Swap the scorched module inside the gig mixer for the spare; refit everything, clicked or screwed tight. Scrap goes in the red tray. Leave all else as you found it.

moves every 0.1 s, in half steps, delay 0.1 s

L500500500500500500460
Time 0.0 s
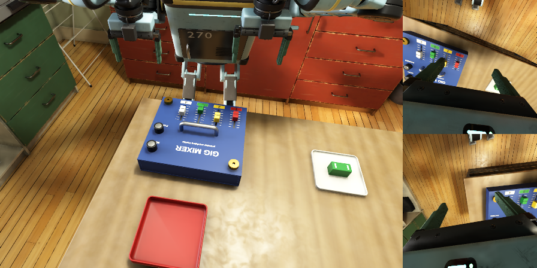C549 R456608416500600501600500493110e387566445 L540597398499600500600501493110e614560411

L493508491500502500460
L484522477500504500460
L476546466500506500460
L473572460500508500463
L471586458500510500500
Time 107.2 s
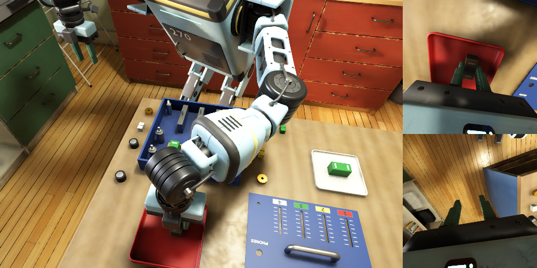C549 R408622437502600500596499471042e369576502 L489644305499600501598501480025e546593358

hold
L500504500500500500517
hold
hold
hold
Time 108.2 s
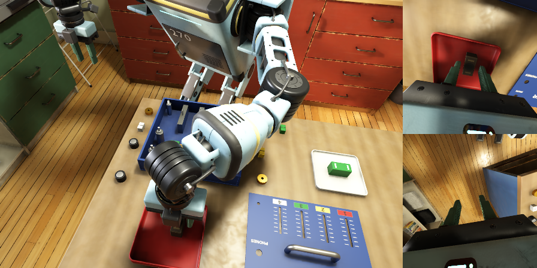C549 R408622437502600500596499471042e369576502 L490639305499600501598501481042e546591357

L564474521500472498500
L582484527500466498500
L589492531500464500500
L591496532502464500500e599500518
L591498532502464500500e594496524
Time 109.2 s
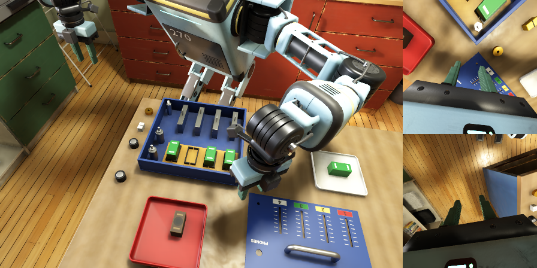C549 R408622437502600500596498471042e369576502 L536634321499600500589501546042e596590369

L591504530502464500500
L591504532502464500500
L589504531502464498500
L589504529500464498500
L589504529500464500500
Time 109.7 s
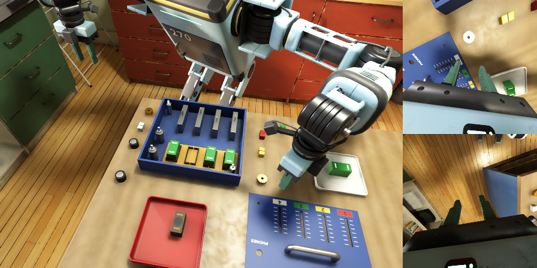C549 R408622437502600500596498471042e369576502 L558635328500600501571500571042e611589381

L589504529502464500500
L589504531502464500500e548498563
L589506529500464500500
L589504529500464500500
L585502529502466498500
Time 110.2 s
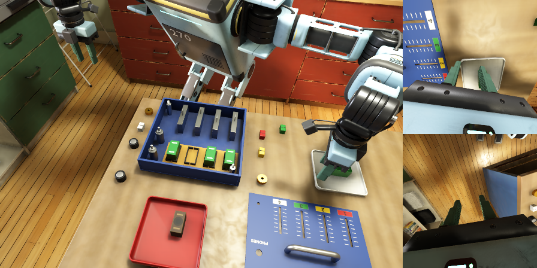C549 R408622437502600500596499471042e369576502 L583636336499600500543500590042e625588399

L568500523500474498500
L547500515500482500500
L523500508500490500500
hold
hold
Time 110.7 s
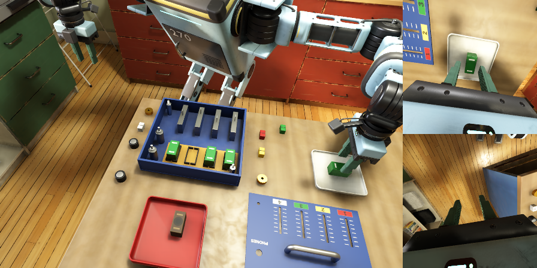C549 R408622437502600500596499471042e369576502 L597636341499600500525500597042e630586410

hold
hold
L504514500500494500500
L508530501500488500500e502506504
L508536501e502506504
L504534500e500504500
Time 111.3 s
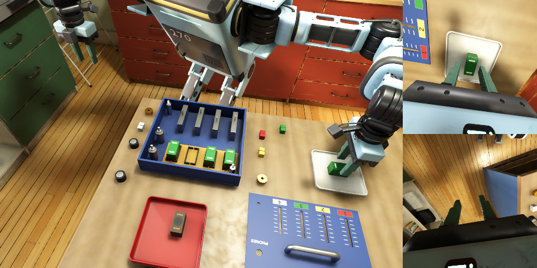C549 R408622437502600500596499471042e369576502 L598641341499600501520500598042e630587411

L502522502
L500508500500500500500
hold
hold
L500500500500500500460
